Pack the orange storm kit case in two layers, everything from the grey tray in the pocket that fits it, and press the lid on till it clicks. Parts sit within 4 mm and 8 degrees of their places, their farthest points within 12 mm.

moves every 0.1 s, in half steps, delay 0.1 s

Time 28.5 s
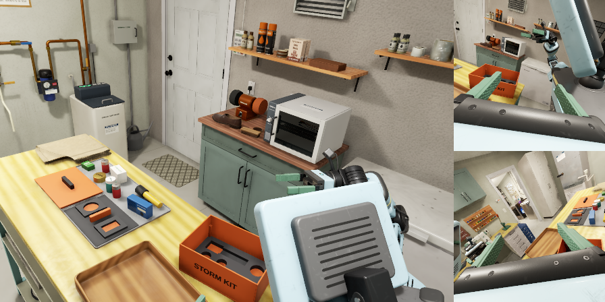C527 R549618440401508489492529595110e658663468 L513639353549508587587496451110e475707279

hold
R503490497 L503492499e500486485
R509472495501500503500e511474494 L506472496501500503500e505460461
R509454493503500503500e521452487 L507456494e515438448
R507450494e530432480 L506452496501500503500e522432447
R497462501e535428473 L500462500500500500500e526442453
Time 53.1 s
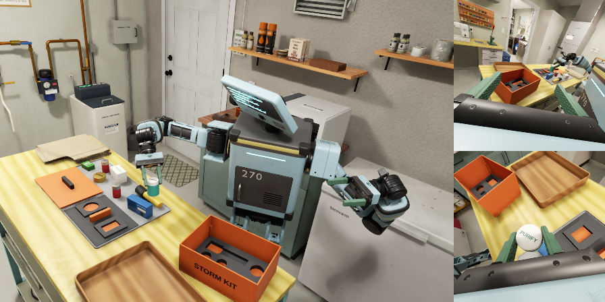C527 R443682519530568434409500459048e429664632 L607645476402508484483496599110e682706522

R592492438498478499500
R589490439496478499500
R592490438497478497500
R594490440498478499500
R594490440498478499500
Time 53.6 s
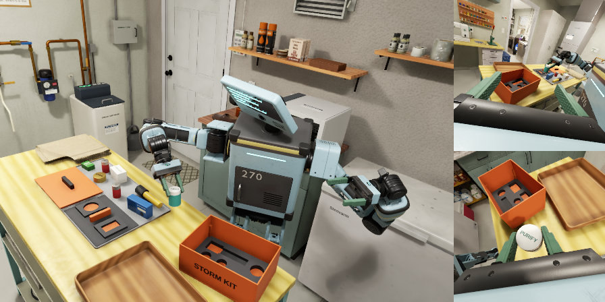C527 R468680502545567440420501440048e420658610 L607645476402508484483496598110e682706521

R594492440498478499500e492476393
R592490438498478499500e502474388
R594490440498478499500e510476387
R594494440498478499500e518480390
R594490440497478497500
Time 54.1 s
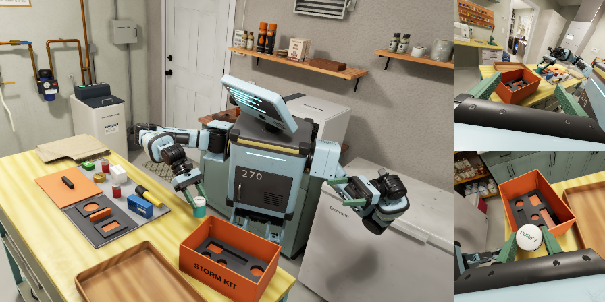C527 R494678486557566451434501425048e419652579 L607646476402508484483496598110e682706522

R594490443497478497500
R594492443498478499500
R592488441498478499500
R595490441500478497500
R597494442500478497500e566498407
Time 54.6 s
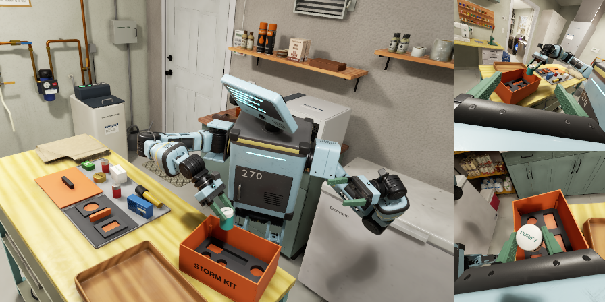C527 R520675469567564464452501412048e430650549 L607645476402508484483496598110e682706522

R594498443497478497500e571500414
R593506444497478497500
R581530452498480499500
R558560465498484499500
R533584478500490497500
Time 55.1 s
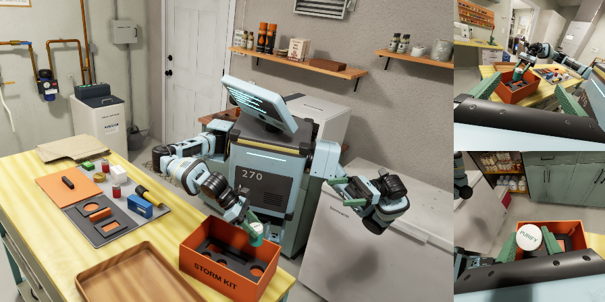C527 R544679455574563478471500404048e450652525 L607645476402508484483496598110e682706522

R513592490
R503584500
R502566501
R500544500
R500524500
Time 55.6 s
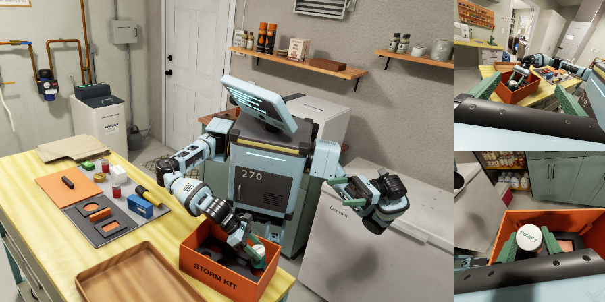C527 R547701453576562480474501403048e455666522 L607645476402508484483496598110e682706522

R500512500
hold
R500502500
hold
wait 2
R502512504
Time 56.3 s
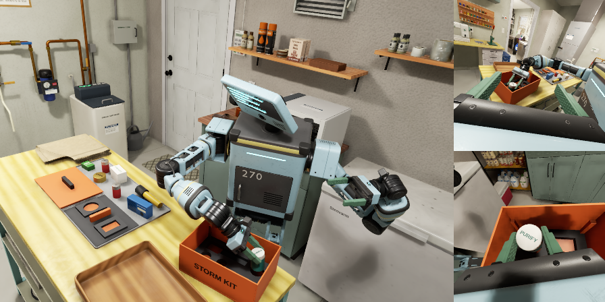C527 R547703453576562480474501403048e455668522 L607645476402508484483496599110e682706522

R503524505
R503526503
R502520501
R500514500
R500510500
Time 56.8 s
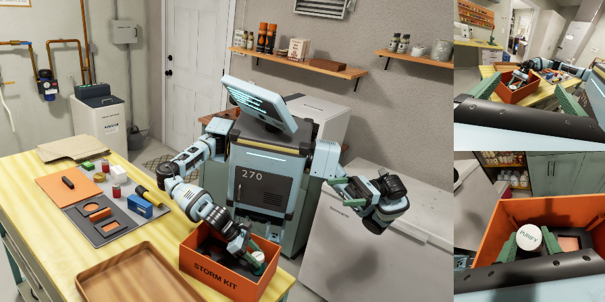C527 R548709454576562480474501403048e455671522 L607645476402508484483496598110e682706522

R497506500501500498500
R497504500
R500504500502500507500
R506508499503500515500
R508512499503500518500e521468484
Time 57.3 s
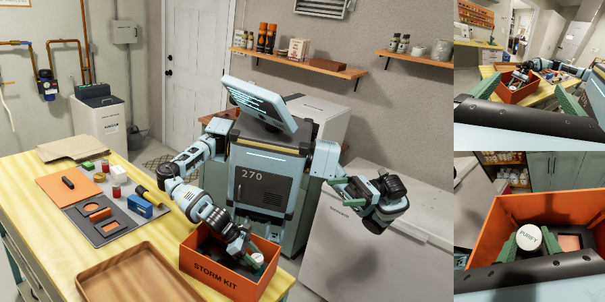C527 R548710454574565481474501403048e455671522 L607645476402508484483496599110e682706522

R507516498503500515500e520474485
R504514498502500510500
R500516500
R500508500
hold
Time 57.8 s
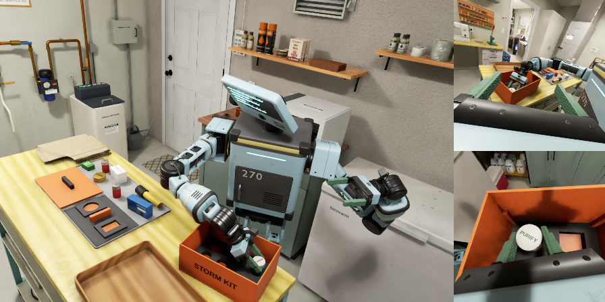C527 R549714453567572482474501403048e459666519 L607645476402508484483496599110e682706522

hold
hold
R500502500500500500524
hold
hold
hold
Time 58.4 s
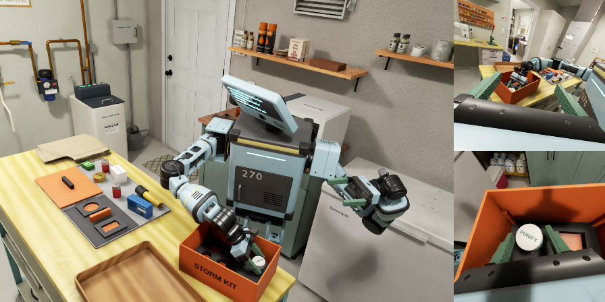C527 R549714453567572482474501403070e459666519 L607646476402508484483496598110e682706522

hold
hold
R500486500
R502460501
R500428503498500499500
R502408504493498496500 L500500500
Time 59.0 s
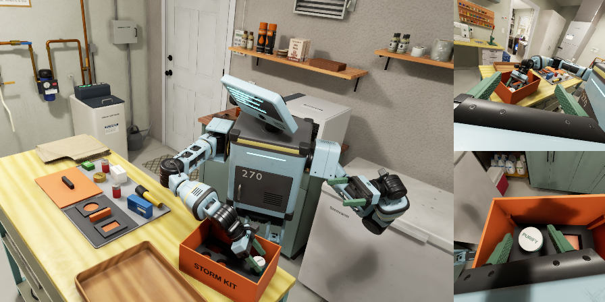C527 R549708453567572482474500403072e459664519 L607645476402508484483496599110e682706522

R493402505485500496500
R478406505478504495500
R451424512475506495500
R423458522477506499500e428478560
R402486528479508503500
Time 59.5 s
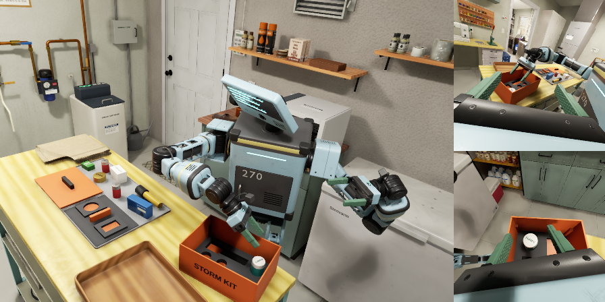C527 R539684456569565466470483406072e446653528 L607645476402508484483496599110e682706522

R395500530481510505500
R396508529484510507500
R396512529487510510500
R396514529488512511500
R393514529493512512500e454502584
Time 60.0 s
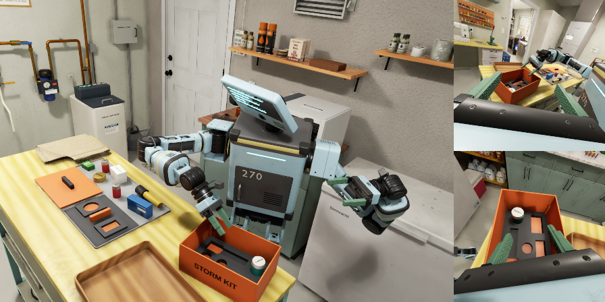C527 R513686464561563451464467413072e431654546 L607645476402508484483496599110e682706522

R394514532494512513500e463498583
R395514533493512515500
R395512536494512516500
R396514539497512516500
R398514543496514517500
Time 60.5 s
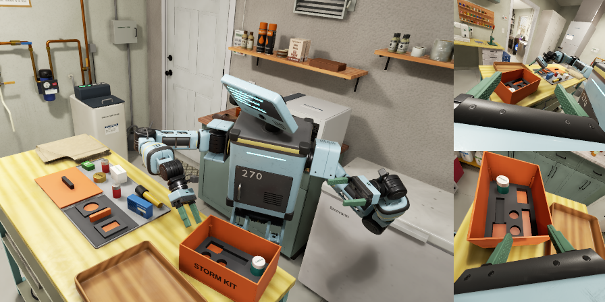C527 R484689473546567441459457420072e420655570 L607645476402508484483496599110e682706522

R399514547496514517500
R400514552499514517500
R400512555500516518500
R402512559502516520500
R407512563502516520500
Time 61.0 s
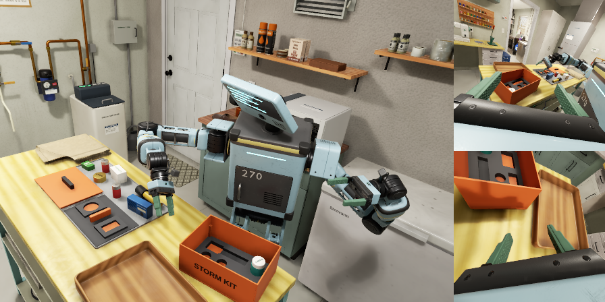C527 R456693487525571435456448427072e418658594 L607645476402508484483496599110e682706522

R408512567502516520500
R409512573505516519500
R414512577508516519500e520512576
R417512579508516519500e526518573
R420510582510516519500
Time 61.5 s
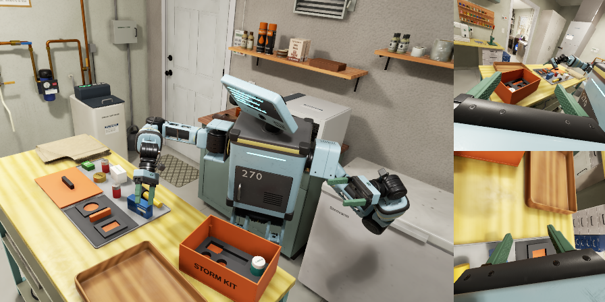C527 R432696507502576436456443431072e422660617 L607646476402508484483496598110e682706522

R422510589513518516500
R428510591515518513500
R431508593518516510500e533506558
R436508597522516505500e530506548
R440506598524516499500e527502540
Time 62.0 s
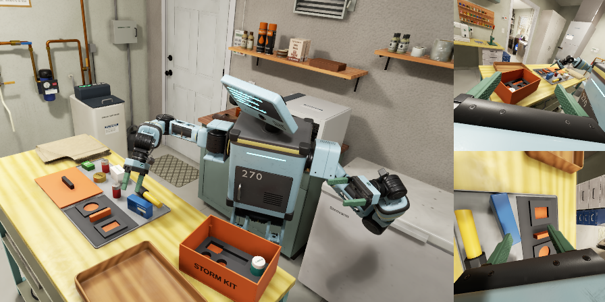C527 R411698532483584448452447430072e431662635 L607646476402508484483496599110e682706522

R443506601524516493500e525498533
R446506600525514489500e520494527
R447506599524512486500e515492520
R448504597522512482500e511492515
R450504599522512479500e506492508
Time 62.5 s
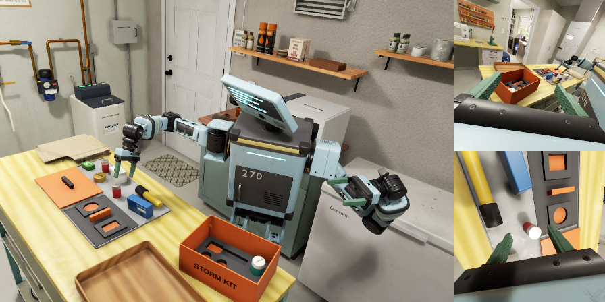C527 R396700560486594470439468428072e437662644 L607645476402508484483496599110e682706522

R451502597519510477500e502490501
R452504593516510477500e498490499
R456508585513508477500e494490492
R462510572509506479500e490492490
R471512554507506485500e490496490
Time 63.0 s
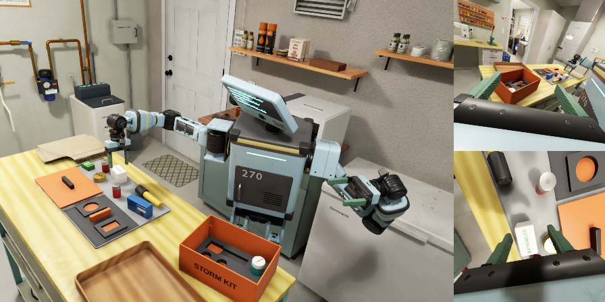C527 R383701585505599485428493430072e437659645 L607645476402508484483496599110e682706522

R481512536505504491500
R490510518504502495500
R496506507503500497500
R499504502
hold
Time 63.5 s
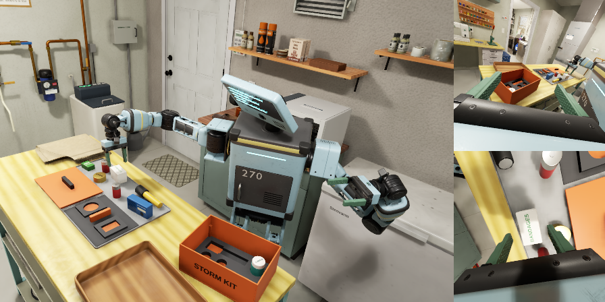C527 R380703592512599488427501432072e436659643 L607645476402508484483496599110e682706522

hold
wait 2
R501522498500502500500
R501542498
R503548500
R503542497
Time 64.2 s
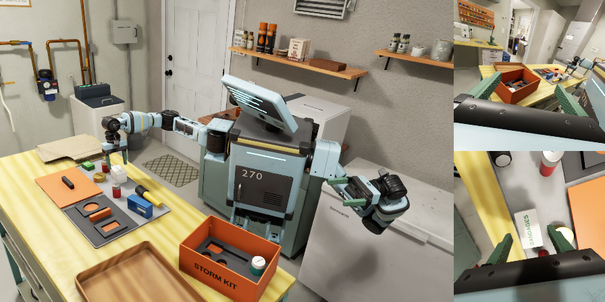C527 R380708592512599488426501433072e436659643 L607645476402508484483496599110e682706522

R503530497
R501516498
R500506500
R500502500
hold
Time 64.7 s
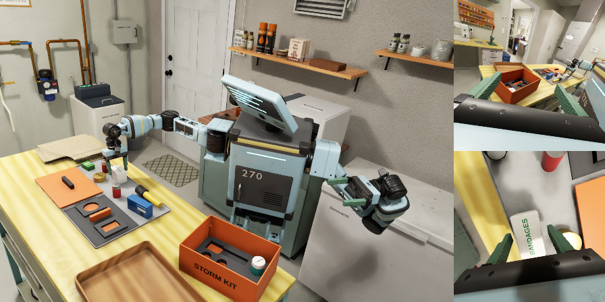C527 R380715592512599488426501433072e436659643 L607645476402508484483496599110e682706522

hold
R500500500
hold
hold
R500500500500500500471
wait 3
